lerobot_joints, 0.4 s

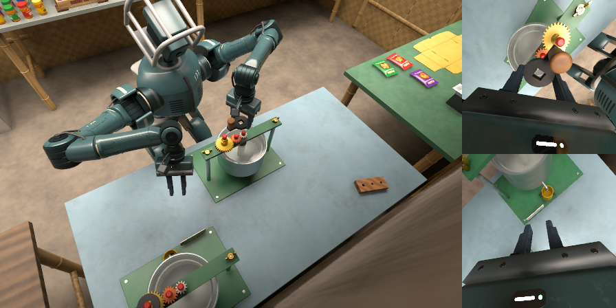R joints 137 58 -114 120 -90 98 99, 426 -308 281, 36 -33 -87, -69 -73 -1, 29. L joints 131 15 -100 86 -51 96 -11, 403 22 341, 0 1 -100, -99 -17 0, 56. Torso joints 256. Base. Camera 775 -474 1061, -35 42 -84, 73 69 5
{"right_j1.pos": 137.4, "right_j2.pos": 58.2, "right_j3.pos": -114.5, "right_j4.pos": 120.5, "right_j5.pos": -90.2, "right_j6.pos": 97.7, "right_j7.pos": 98.5, "right_grip.pos": 26, "left_j1.pos": 131.3, "left_j2.pos": 15.4, "left_j3.pos": -99.9, "left_j4.pos": 85.8, "left_j5.pos": -50.7, "left_j6.pos": 95.7, "left_j7.pos": -11.4, "left_grip.pos": 51, "t1.pos": 256.2, "forward.pos": 0.0, "left.pos": 0.0, "turn_left.pos": 0.0}

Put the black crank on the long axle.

{"right_j1.pos": 137.4, "right_j2.pos": 58.2, "right_j3.pos": -114.4, "right_j4.pos": 120.5, "right_j5.pos": -90.1, "right_j6.pos": 97.7, "right_j7.pos": 98.5, "right_grip.pos": 26, "left_j1.pos": 130.6, "left_j2.pos": 6.9, "left_j3.pos": -97.3, "left_j4.pos": 82.5, "left_j5.pos": -49.9, "left_j6.pos": 94.0, "left_j7.pos": -8.6, "left_grip.pos": 42, "t1.pos": 256.2, "forward.pos": 0.1, "left.pos": 0.0, "turn_left.pos": 0.0}
